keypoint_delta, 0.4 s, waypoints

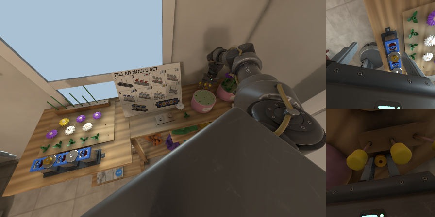R 357 626 670, 0 100 0, -96 0 27, 29. L -605 449 40, 0 100 0, 24 0 97, 110. Base. Head -34 54. Camera 650, 0 81 59, 100 0 0

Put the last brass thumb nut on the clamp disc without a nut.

R494409496485500507513500496 L500500500 B500500500
